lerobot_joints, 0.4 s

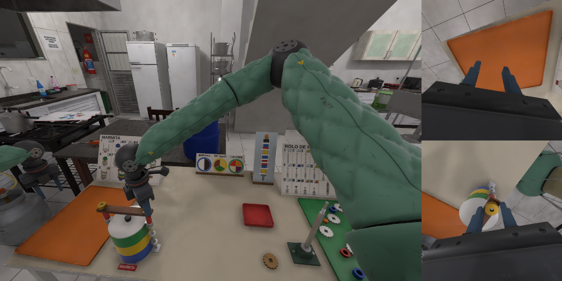R joints 117 12 -118 116 -73 60 156, 581 122 246, 0 0 -100, -89 -45 0, 37. L joints 95 64 -104 87 92 -80 -115, 819 558 181, -1 0 -100, 66 -75 0, 48. Torso joints 702. Base. Camera 153 -13 711, 87 -20 -45, -22 -98 1
{"right_j1.pos": 117.3, "right_j2.pos": 11.9, "right_j3.pos": -118.5, "right_j4.pos": 116.0, "right_j5.pos": -73.4, "right_j6.pos": 59.7, "right_j7.pos": 156.0, "right_grip.pos": 33, "left_j1.pos": 94.7, "left_j2.pos": 63.6, "left_j3.pos": -104.4, "left_j4.pos": 87.2, "left_j5.pos": 92.4, "left_j6.pos": -79.8, "left_j7.pos": -115.4, "left_grip.pos": 43, "t1.pos": 702.2, "forward.pos": 0.0, "left.pos": 0.0, "turn_left.pos": 0.0}

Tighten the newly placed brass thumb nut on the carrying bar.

{"right_j1.pos": 113.0, "right_j2.pos": 14.0, "right_j3.pos": -114.3, "right_j4.pos": 115.9, "right_j5.pos": -76.7, "right_j6.pos": 64.4, "right_j7.pos": 108.6, "right_grip.pos": 33, "left_j1.pos": 94.7, "left_j2.pos": 63.7, "left_j3.pos": -104.4, "left_j4.pos": 87.2, "left_j5.pos": 92.4, "left_j6.pos": -79.8, "left_j7.pos": -115.4, "left_grip.pos": 43, "t1.pos": 702.0, "forward.pos": 0.0, "left.pos": 0.0, "turn_left.pos": 0.0}
